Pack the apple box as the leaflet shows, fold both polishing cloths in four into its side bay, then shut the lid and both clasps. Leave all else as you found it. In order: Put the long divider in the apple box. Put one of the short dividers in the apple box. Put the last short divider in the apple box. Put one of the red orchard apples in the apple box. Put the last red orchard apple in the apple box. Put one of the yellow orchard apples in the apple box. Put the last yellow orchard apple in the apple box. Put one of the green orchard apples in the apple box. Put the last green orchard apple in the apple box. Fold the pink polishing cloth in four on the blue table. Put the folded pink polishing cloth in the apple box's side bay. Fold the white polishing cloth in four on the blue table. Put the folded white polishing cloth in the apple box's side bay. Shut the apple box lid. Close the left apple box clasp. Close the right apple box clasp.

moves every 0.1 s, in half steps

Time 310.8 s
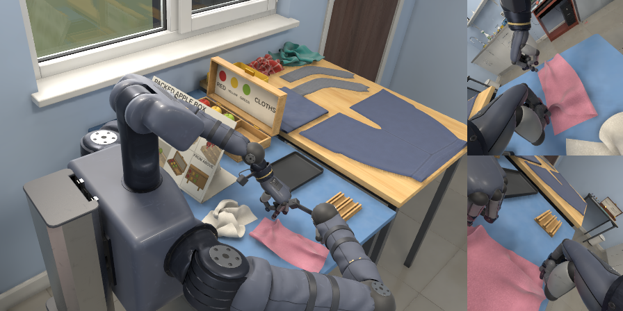C537 R588754492500600500557500582000t523544580i517549625m506544574r490541566l477538560e585691393 L551754517500600500413500549000t522456581i517453624m506457575r490460566l478461559e460678553

R496526505 L502522497
R498526503i500499500 L501524498
R499514502
L500504500
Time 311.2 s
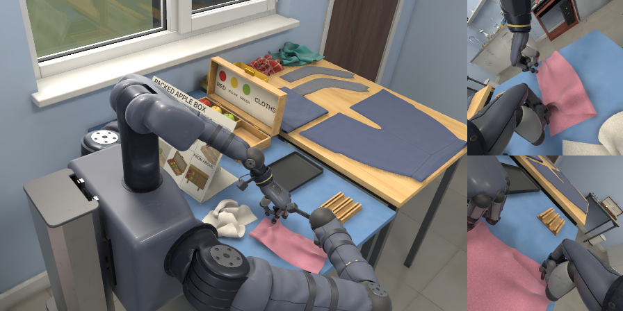C537 R587759493500600500557500582000t521544580i517548624m506544574r490541566l477538560e584694394 L552758516500600500413500549000t522456581i517453624m506457575r490460566l478461559e461680552

hold
R500500500
hold
R500502500
R500502500
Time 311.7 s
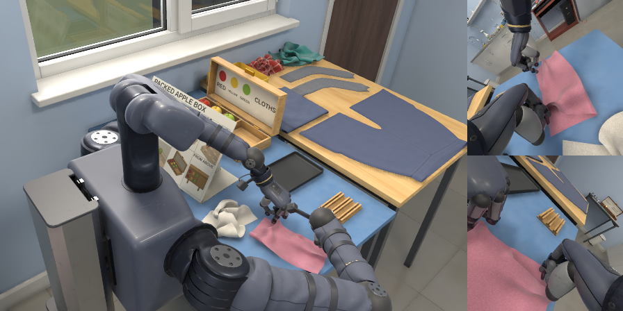C537 R587759493500600500557500582000t521544580i517548624m506544574r490541566l477538560e584694394 L552758516500600500413500549000t522456581i517453624m506457575r490460566l478461559e461680552

R500502500
R498502499
R498502499
R500502500
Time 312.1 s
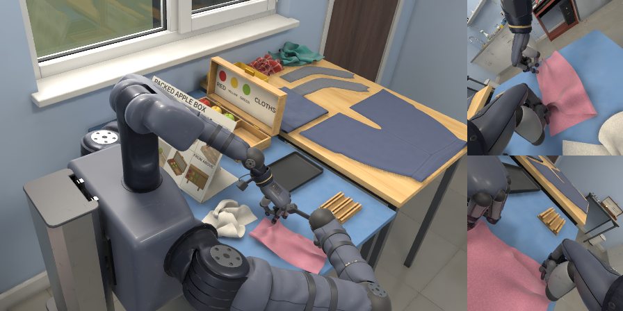C537 R587759493500600500557500582000t521544580i517548624m506544574r490541566l477538560e584694394 L552758516500600500413500549000t522456581i517453624m506457575r490460566l478461559e461680552

R500502500
R500504500
hold
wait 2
L500504500
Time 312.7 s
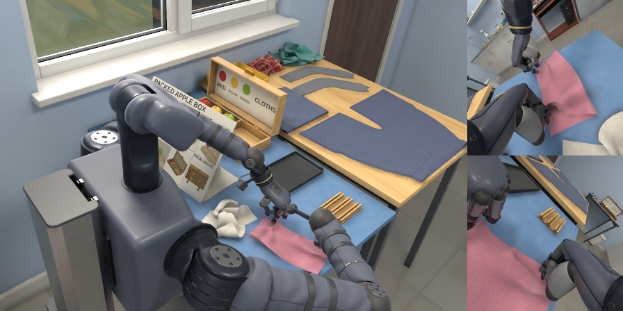C537 R587760493500600500557500582000t521544580i517547624m506544574r490541566l477538560e584694394 L552758516500600500413500549000t522456581i517453624m506457575r490460566l478461559e461680552

R500504500 L500508500
L500508500
L501506498
R498504499 L501504498
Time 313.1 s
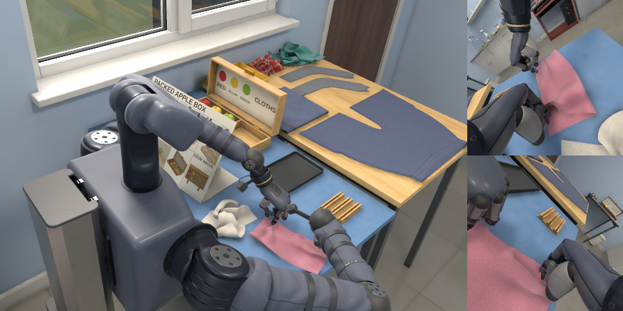C537 R587760493500600500557500582000t521544580i517547624m506544574r490541566l477538560e584695394 L552759516500600500413500549000t522456581i517453624m506457575r490460566l478461559e462681552

L500504500
L500504500
hold
Li500499500
Ri500501500 L499502502i500498501
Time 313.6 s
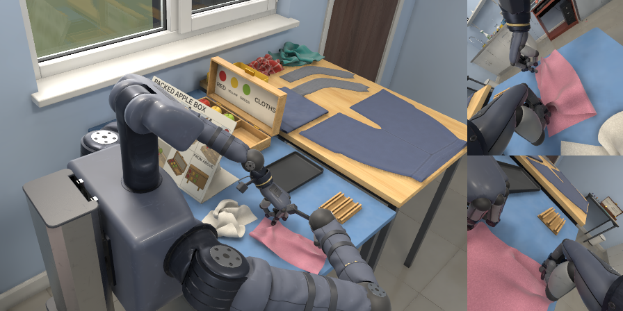C537 R587760493500600500557500582000t521544580i517547624m506544574r490541566l477538560e584695394 L552760516500600500413500549000t522456581i518454624m506457575r490460566l478461559e462682552

L496502505
Ri500500501 L495502506
Ri500501501 L494502508i499498501
Ri500499500 L493502509
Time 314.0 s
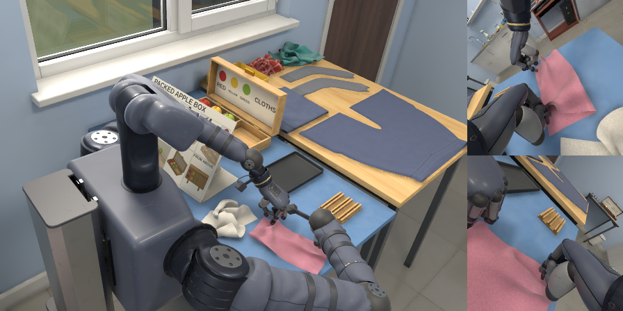C537 R587760493500600500557500582000t521544580i517547624m506544574r490541566l477538560e584695394 L551760517500600500413500549000t522456581i517452625m506457575r490460566l478461559e461682552

Ri500502501 L494504511
L495504509
Ri499503501 L494504511
L493504509
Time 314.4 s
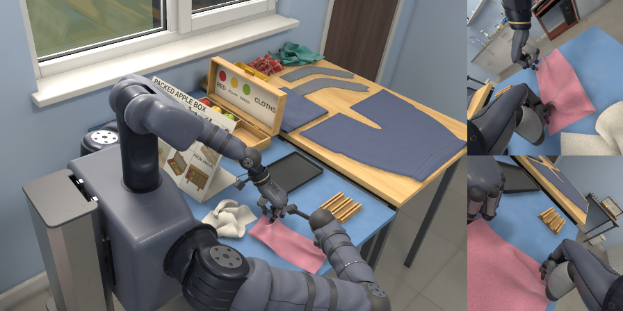C537 R587760493500600500557500582000t521544580i517547624m506544574r490541566l477538560e584695394 L550759519500600500413500549000t522456581i517451625m506457575r490460566l478461559e459682552

L493504509
L494506511
Ri499503501 L494506511
L494506511i500501500
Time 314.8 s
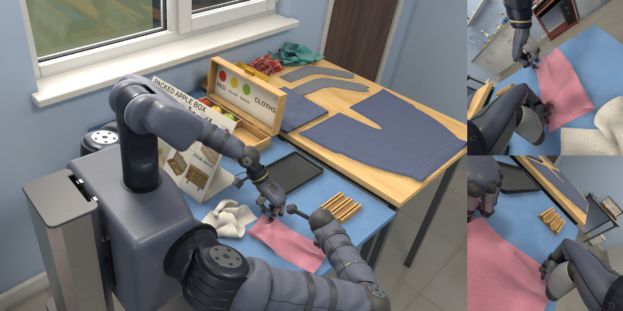C537 R587760493500600500557500582000t521544580i517548624m506544574r490541566l477538560e583695394 L549759520500600500413500549000t522456581i517450625m506457575r490460566l478461559e458682553

L491506511
L491506511i500502499
L494506511
L495504509
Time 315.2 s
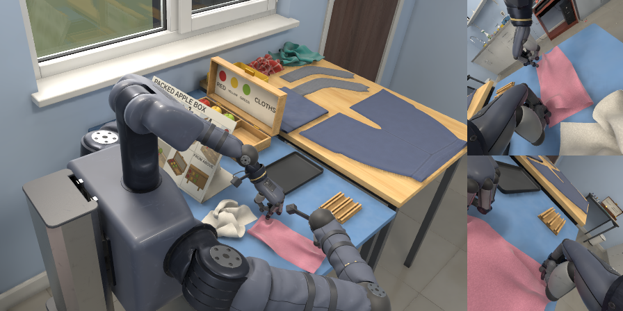C537 R587760493500600500557500582000t521544580i517547624m506544574r490541566l477538560e584695394 L548760523500600500413500549000t522456581i518454624m506457575r490460566l478461559e456682553

L495504506
hold
hold
Ri499504501
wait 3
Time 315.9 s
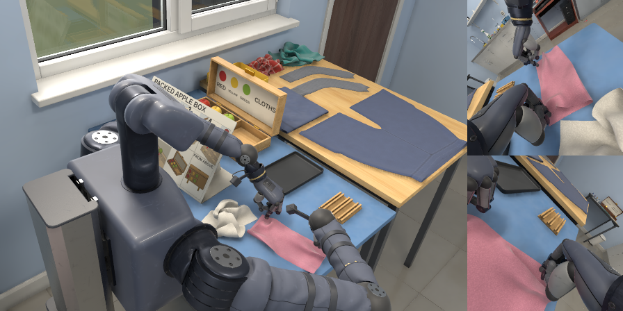C537 R587760493500600500557500582000t521544580i517547624m506544574r490541566l477538560e584695394 L547760523500600500413500549000t522456581i518454624m506457575r490460566l478461559e456683553

Li499497501
Ri499505501 L499506502
hold
L499506504i499497501
R502506501i499506502 L497506508i499496501
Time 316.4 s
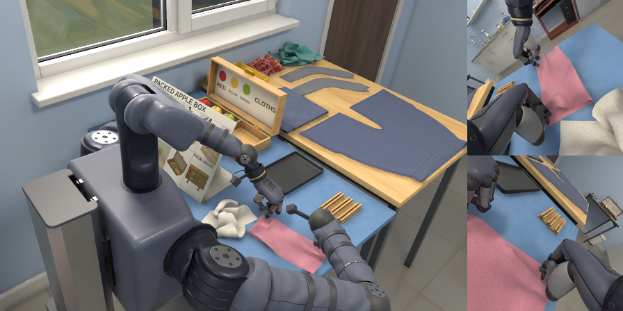C537 R587760493500600500557500582000t521544580i517547624m506544574r490541566l477538560e583695394 L547760523500600500413500549000t522456581i517453624m506457575r490460566l478461559e456683553

L495506509
L496506512
R501506498 L496506512i499496501
L496506512
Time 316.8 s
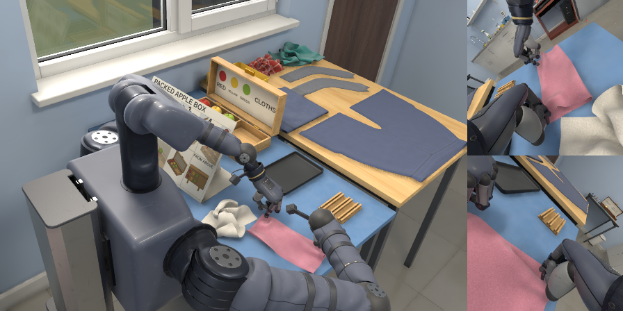C537 R587760493500600500557500582000t521544580i517548625m506544574r490541566l477538560e583695394 L547760524500600500413500549000t522456581i517452624m506457575r490460566l478461559e455683554

R503504500 L496506512
R503504500498500499500 L496506512i499496501
R503506500i499504501 L497506510
Ri499503501 L497506510
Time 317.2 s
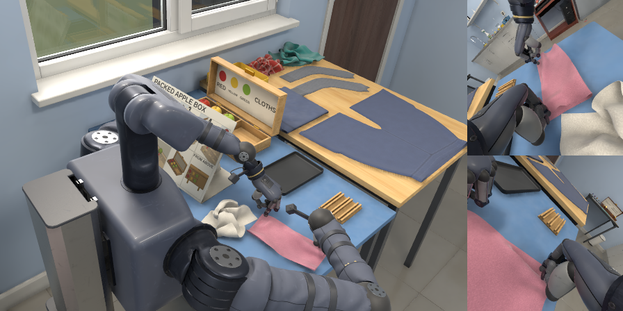C537 R587759493500600500557500582000t521544580i517549625m506544574r490541566l477538560e584695394 L546760526500600500413500549000t522456581i517451625m506457575r490460566l478461559e453683554

Li500498500
Ri499504501
R503504500i499502501 L499506504i499497501
Li499498500
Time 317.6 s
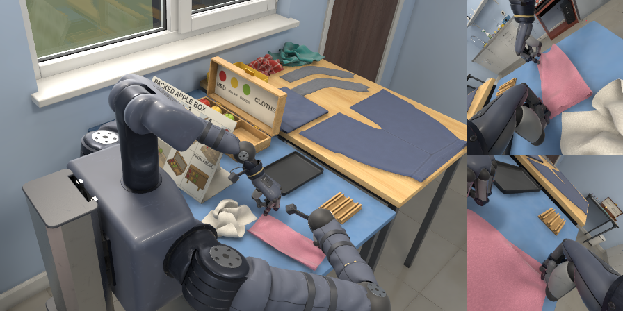C537 R587759493500600500557500582000t521544580i517549625m506544574r490541566l477538560e584695394 L546760527500600500413500549000t522456581i517451625m506457575r490460566l478461559e453683554

L498504503
R503496500i500501500 L498496503500500503500i500499500
R503484500i499503501 L500486503i500502499
R500476500i500499500 L502476501
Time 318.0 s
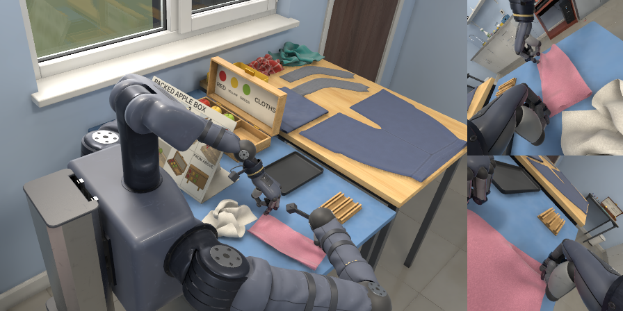C537 R587758493500600499557500582000t521544580i517551625m506544574r490541566l477538560e584694394 L545758527499600500413499549000t522456581i517450625m506457575r490460566l478461559e453682554

R501470496502498501500 L501470498i500503499
R507456475502496501500i501497499 L501460493500504500500i500502500
R514444453500494500500i500498499 L501450486500508500500i500502500
R514440440500494500500 L503446482500512500500
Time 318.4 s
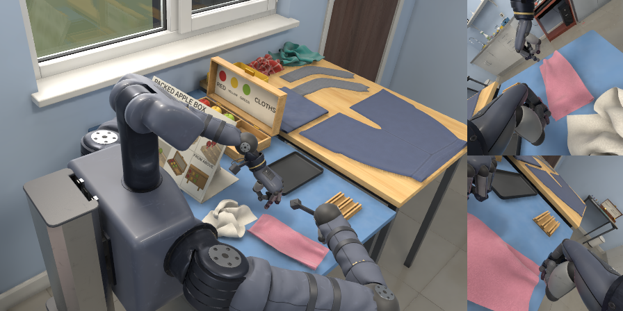C537 R589749488500600500555500584000t521544580i517548624m506544574r490541566l477538559e585689388 L546750526499600500414499551000t522456581i517453624m506457575r490460566l478461559e452679555

R515438438499494502500 L503446482500512500500i500499500e507476501
R515438441499494502500 L503446482500512500500i500499500e507474501
R515438441500494500500 L502446484499512502500e507474501
R514440440500494500500 L502448484499512502500
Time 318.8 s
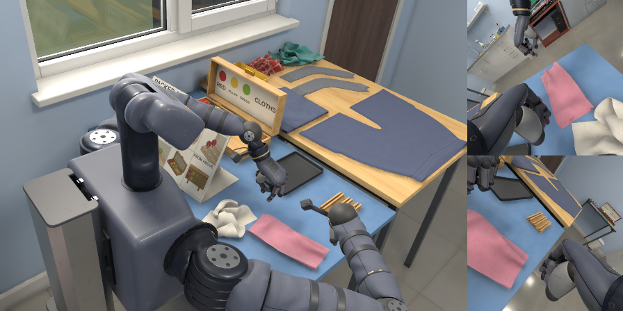C537 R592736475500600500551500586000t521544580i517548624m506544574r490541566l477538559e586681373 L546739522499600500419499559000t522456581i517452624m506457575r490460566l478461559e453674555

R513442444 L502450484500510500500
R508464466499498502500 L500470490500506500500
R503488490 L500490497
hold
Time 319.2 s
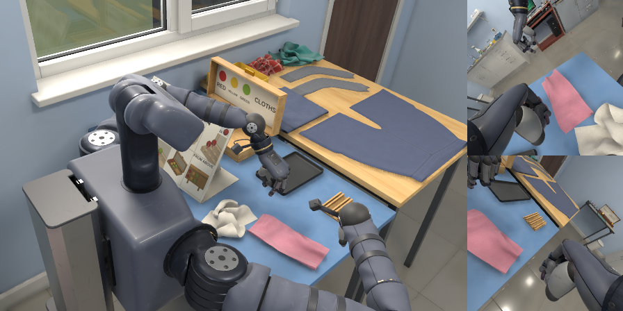C537 R594728467500600500549500587000t521544580i517548624m506544574r490541566l477538559e584677365 L546731520499600500422499563000t522456581i517452624m506457575r490460566l478461559e454671555

hold
L500500500
hold
hold
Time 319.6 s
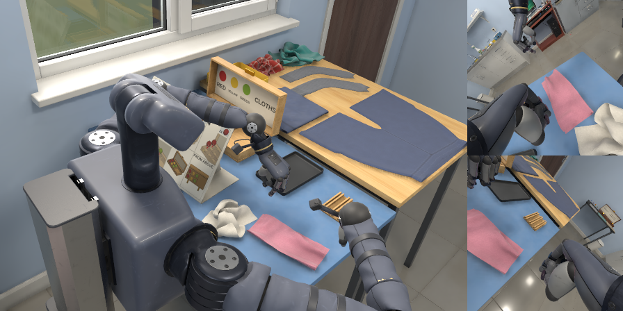C537 R594728467500600500549500587000t521544580i517548624m506544574r490541566l477538559e584677365 L547732520499600500422499563000t522456581i517452624m506457575r490460566l478461559e454671555

R501500498 L501500498
hold
L500498500
hold
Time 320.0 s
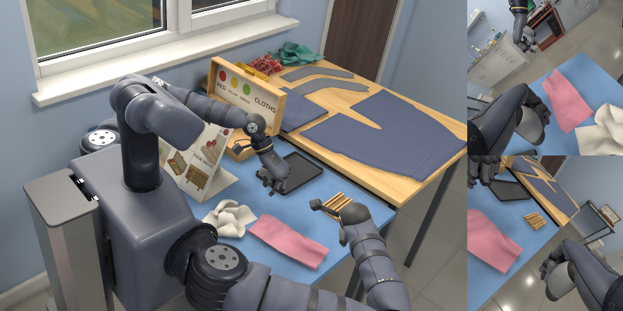C537 R594728467500600500549500587000t521544580i517548624m506544574r490541566l477538559e584677365 L547732520499600500422499563000t522456581i517452624m506457575r490460566l478461559e454671555

hold
Lt499500502i500497501
Lt499502517i499483504m499499511
Lt496519538i500465505m499486535
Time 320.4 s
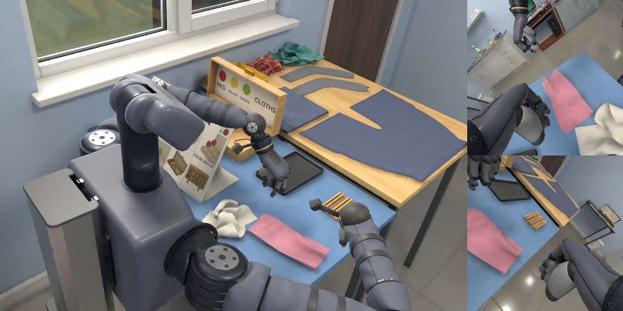C537 R594728467500600500549500587000t521544580i517548624m506544574r490541566l477538559e584677365 L547731520499600500422499563000t521457592i517441627m505457582r490460566l478461559e454671555

Lt495542540i503456501m499463546
Lt495551523i505465497m501443535l501500500
Lt498536505i504479496m501458515
Lt499517498i504487497m501474502
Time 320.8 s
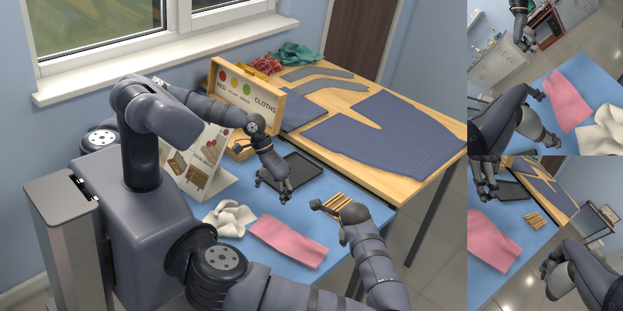C537 R594728467500600500550500587000t521544580i517548624m506544574r490541566l477538559e584677365 L547731520499600500422499563087t515505625i521402627m506405626r490460566l478461559e454671555

Lt500507498m501489499
hold
hold
L509508489t500489501i500510501m500508500
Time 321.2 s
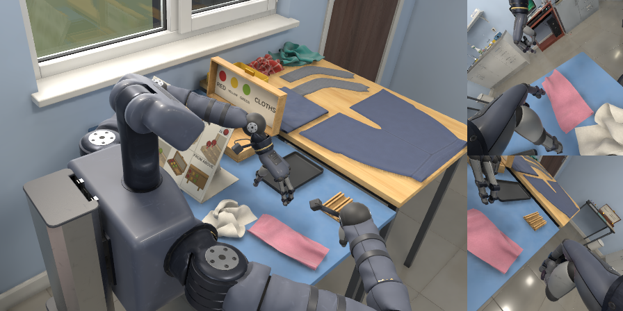C537 R594728467500600500550500587000t521544580i517548624m506544574r490541566l477538559e584677365 L547731520499600500422499563096t515512623i524395624m507395625r490460566l479461559e454671555

L517516478500498500500t500483501i500516501m500513500
R500500500 L519518472t500484501i500514500m500513500
L520516475501498498500t500487500i500512500m500512500
L520516475500498497500t500487500i500513500m500512500
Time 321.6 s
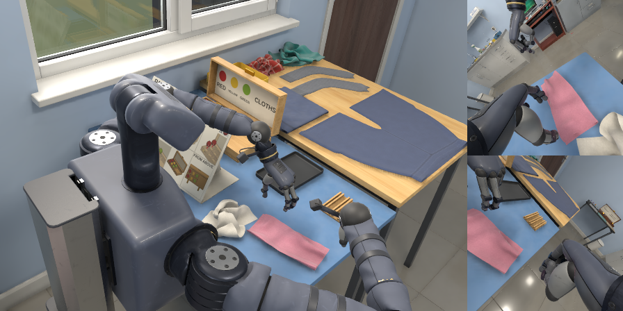C537 R594728467500600500550500587000t521544580i517548624m506544574r490541566l477538559e584677365 L551735514499600500421499562064t515491624i523414625m507412625r490460566l479461559e459672553

L518516476498496499500t500493500i500506500m500512500e520500493
L517518475t500495500i500505500m500505500
L520518475500498500500t500497500i500503500m500505500
L520518475501498498500t500493500i500505500r500500499l500499500
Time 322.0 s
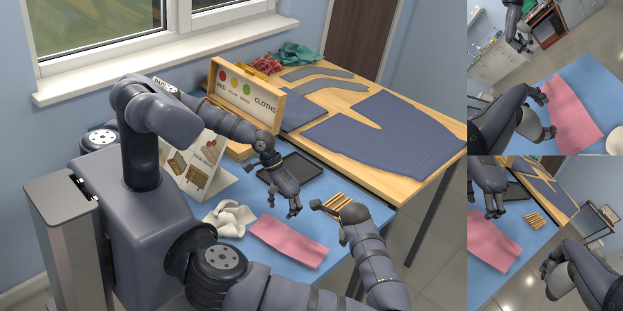C537 R594728467500600500550500587000t521544580i517548624m506544574r490541566l477538559e584676365 L555739509499600500420500560048t515484624i523422625m506421625r490460566l479461559e464673551

L520516475501496498500t500499500i500502500
L517518475t500491499i500505500m500505499l500500499
L518518476500498500500t500502500i500499500m500500501l501500500
L516520479m500499500
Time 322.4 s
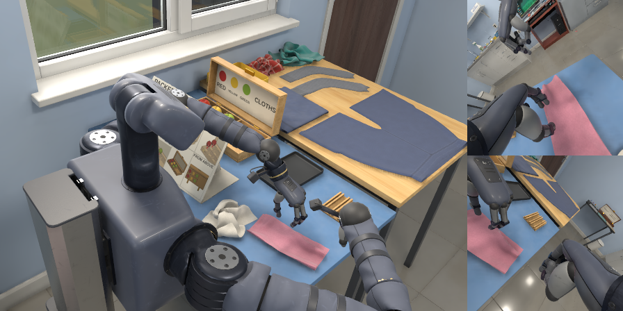C537 R594728467500600500550500587000t521544580i517548624m506544574r490541566l477538559e584676365 L559743504500600500419500559041t515480624i523424625m507424625r490460566l479461559e470675549

L513522483r500500501
L511526486m500499500
L509526489e513506493
L507528491
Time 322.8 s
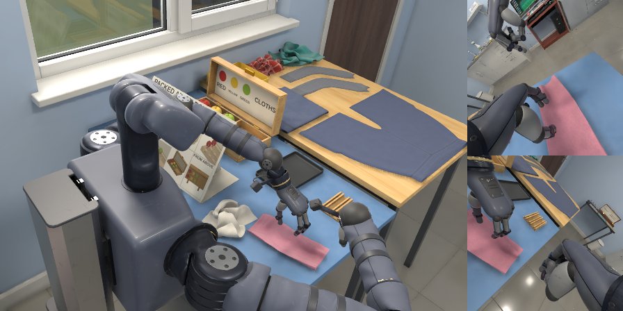C537 R594728467500600500549500587000t521544580i517548624m506544574r490541566l477538559e584677365 L561749501500600500419500559046t515483624i523423625m507422625r490460566l479461559e473677547

L506526492
L503524492
L502522497
L501522498
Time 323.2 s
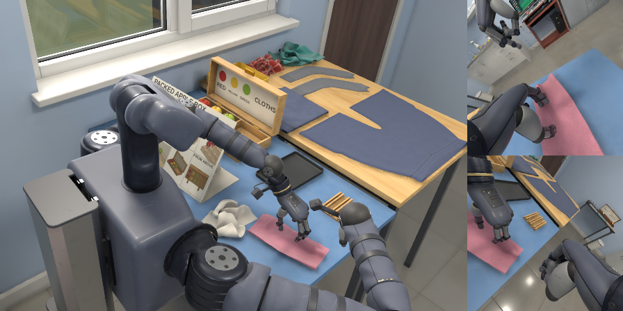C537 R594728467500600500549500587000t521544580i517548624m506544574r490541566l477538559e584677365 L562754500500600500419500559046t515483624i523423625m507422625r490460566l479461559e475680546

L500518500
L500518500
L500516500
L500510500
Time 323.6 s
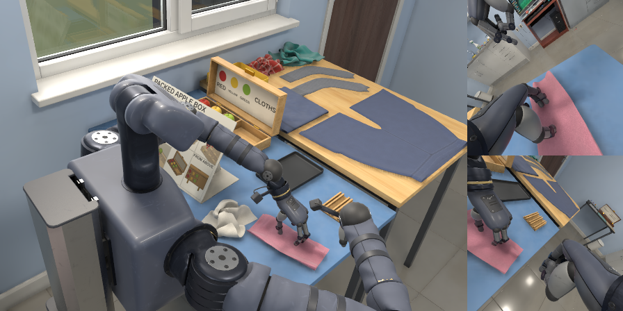C537 R594728467500600500550500587000t521544580i517548624m506544574r490541566l477538559e584677365 L562758500500600500419500559046t515483624i523423625m507422625r490460566l479461559e476683545

hold
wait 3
L498502499
L498504499
L500508500500498500500
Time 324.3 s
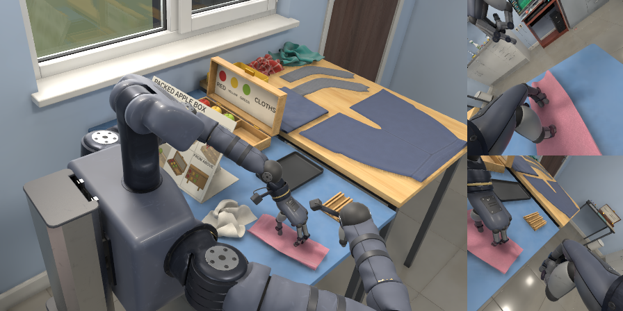C537 R594728467500600500550500587000t521544580i517548624m506544574r490541566l477538559e584677365 L562758500500600500419500559046t515483624i523423625m507422625r490460566l479461559e476683545

L500508500
L500508500
L500508500
hold
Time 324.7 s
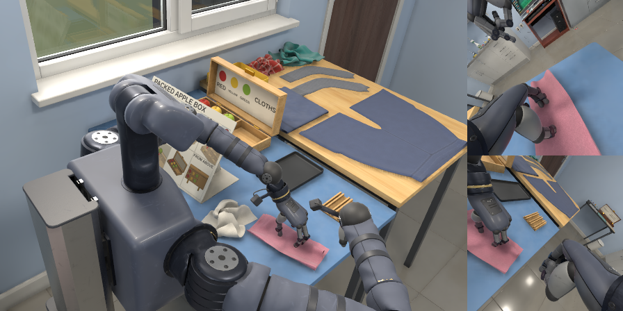C537 R594728467500600500550500587000t521544580i517548624m506544574r490541566l477538559e584677365 L563759499500600500419500558046t515484624i523423625m507423625r490460566l479461559e476684544

hold
L499508502
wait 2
Lt500495500i500504500m500505500
hold
Lt500495500i500504500
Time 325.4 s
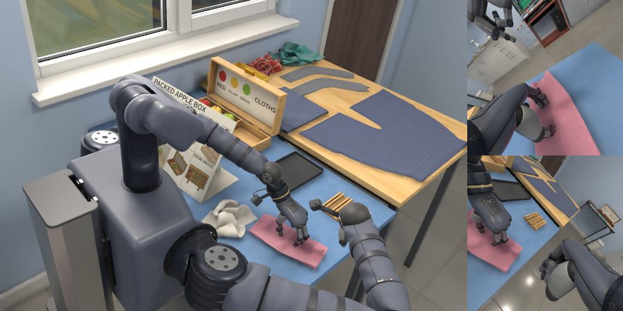C537 R594728467500600500549500587000t521544580i517548624m506544574r490541566l477538559e584677365 L563759500500600500419500558040t515481624i523426625m507427625r490460566l479461559e476684544

Lt500495500i500504500m500504500
Li500504500m500504500
Lt500496500i500504500m500504500
Lt500495500i500504500m500504500
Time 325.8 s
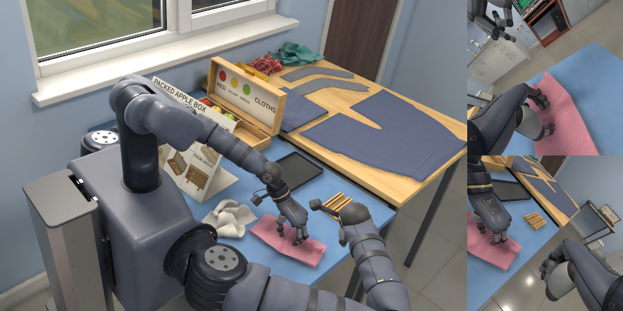C537 R594728467500600500549500587000t521544580i517548624m506544574r490541566l477538559e584677365 L563759500500600500419500558032t515478624i523430625m507432625r490460566l479461559e476684544

Li500504500m500504500
Lt500495500i500504500m500504500
Lt501495500i500504500m500504500
L498506499t501495500i500504500m500504500
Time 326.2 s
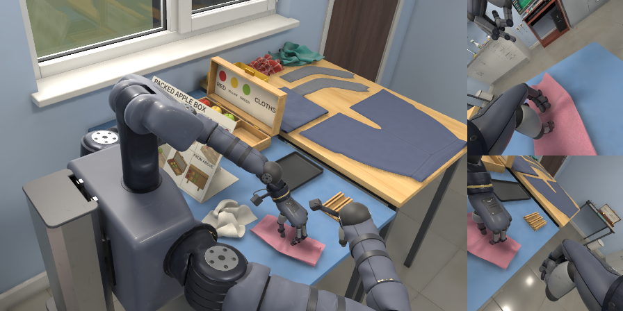C537 R594728467500600500549500587000t521544580i517548624m506544574r490541566l477538559e584677365 L563759500500600500418500558023t514473625i524435625m506437625r490460566l479461559e476684544

Lt501494500i500504500m500504500
L498508499t500495500i500504500m500504500
Lt500495499i500504500m500504500
Lt500494499i500504500m500504500
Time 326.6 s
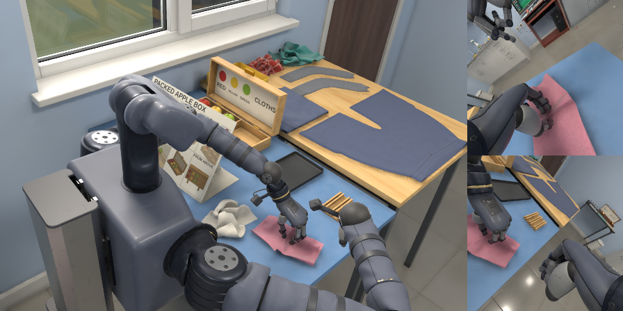C537 R594728467500600500549500587000t521544580i517548624m506544574r490541566l477538559e584677365 L563759499500600500419500558014t514469625i524439625m507441625r490460566l479461559e476684544

Lt501495500i500504500m500504500
Li500504500m500505500
Lt500496500i500505500m500505500
Lt500494500i500505500m500505500
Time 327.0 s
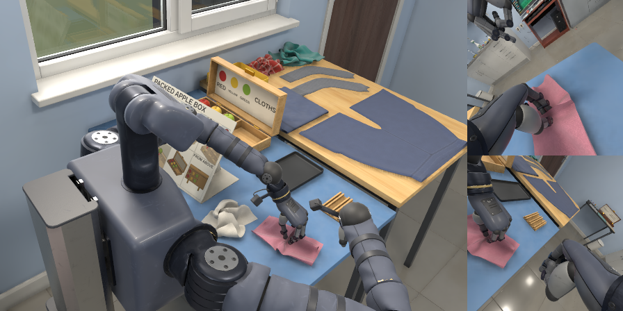C537 R594728467500600500550500587000t521544580i517548624m506544574r490541566l477538559e584677365 L563759499500600500419500558006t515465625i524444626m507446626r490460566l479461559e476684544

Lt500494500i500505500m500506500
L496510502t500498499i500506499m500501499
Li500507499
Li499507499m499500499
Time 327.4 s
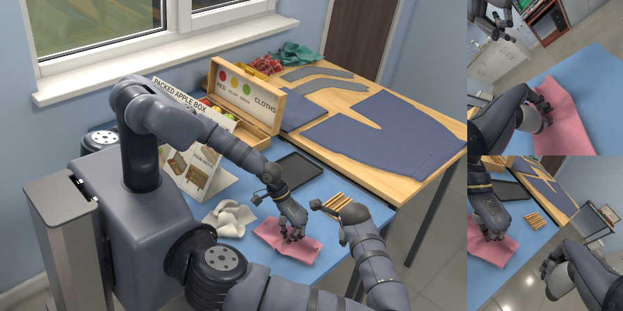C537 R594728467500600500550500587000t521544580i517548624m506544574r490541566l477538559e584677365 L563759499500600500419500558004t514466625i525449626m507446625r490460566l479461559e476684544

Lt501487497i498504498m499506498r500500499
Lt503473490i496509495m499512494r500500497l500500498
L499510502t505461481i495515492m498518490
Lt506460478i495518491m498519489r500500497l501500497
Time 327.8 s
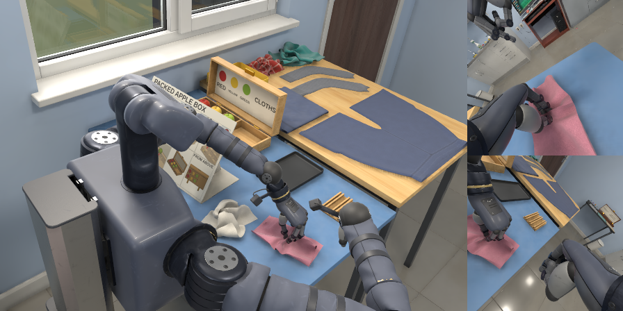C537 R594728467500600500549500587000t521544580i517548624m506544574r490541566l477538559e584677365 L563759500500600500419500558000t515463625i524449625m507448625r490460564l479461557e476684544

Lm497518489r500500497
Lr500500497l501499498
Lr500500497l500500498
Lr500500497l500500498
Ll500500498
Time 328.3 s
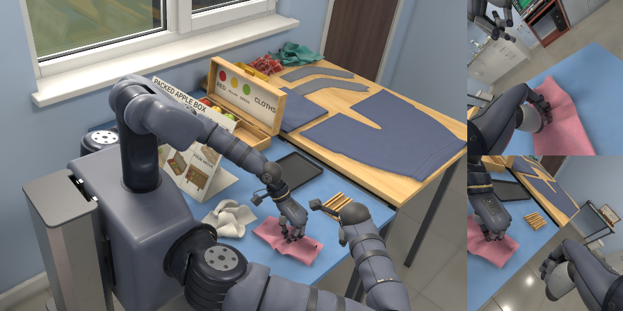C537 R594728467500600500549500587000t521544580i517548624m506544574r490541566l477538559e584677365 L563759500500600500419500558000t515462624i524449625m506448625r490460559l479460554e476684544

Lr500499497l500499498
Ll500499498
hold
Lr500499499l500499499
hold
Lr500498499
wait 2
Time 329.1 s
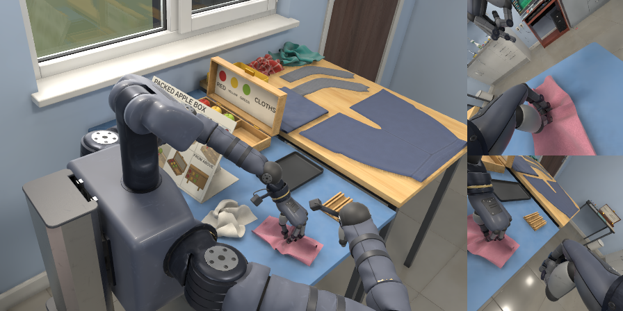C537 R594728467500600500550500587000t521544580i517548624m506544574r490541566l477538559e584677365 L563759500500600500419500558000t515462624i524449625m506448625r490457556l478459551e476684544

hold
Lr499499500
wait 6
L497502500
L497492500
L499484502
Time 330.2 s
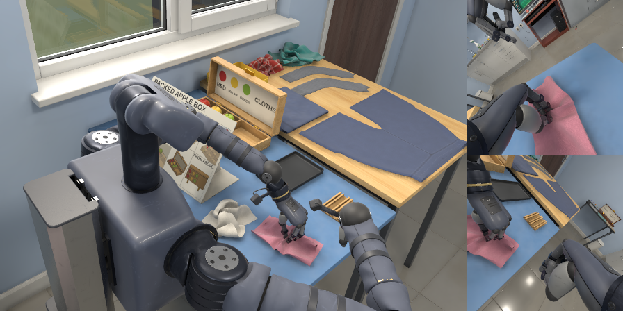C537 R594728467499600500550500587000t521544580i517548624m506544574r490541566l477538559e584677365 L562758500500600500419500558000t515462624i524448625m506448625r490457556l478459551e475684545

L499478502
L500478500
L500478500
L500474500
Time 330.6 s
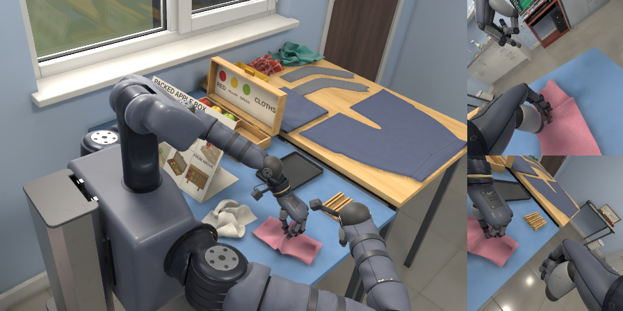C537 R594728467500600500550500587000t521544580i517548624m506544574r490541566l477538559e584677365 L562754500500600500419500558000t515462624i524448625m506448625r490457556l478459551e475681545

L500468500
L499460502
L499456502e499472504
L498454499e496472505
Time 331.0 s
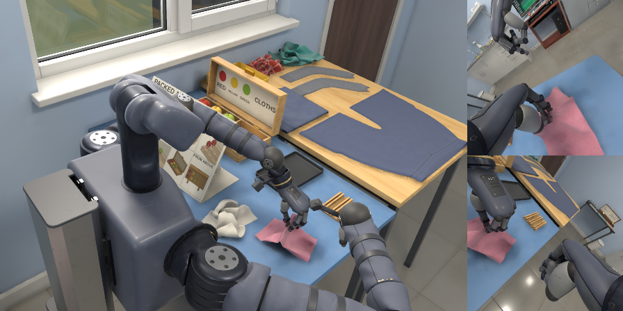C537 R594728467500600500549500587000t521544580i517548624m506544574r490541566l477538559e584677365 L562745500500600500419500558000t515462624i524448625m506448625r490457556l478459551e474677547

L498454499e494474505
L500454500e498474503
L500452500e498474503
L500452500e499478502
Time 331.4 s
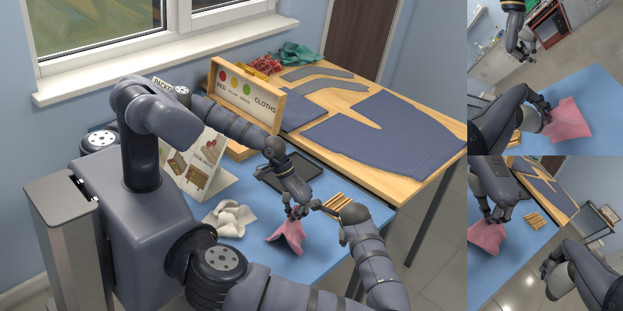C537 R594728467500600500549500587000t521544580i517548624m506544574r490541566l477538559e584677365 L562736500500600500419500558000t515462624i524448625m506448625r490457556l478459551e473671548

L500452500e495480504
L500454500e496478502
L498454499e497474500
L500452500e497474500
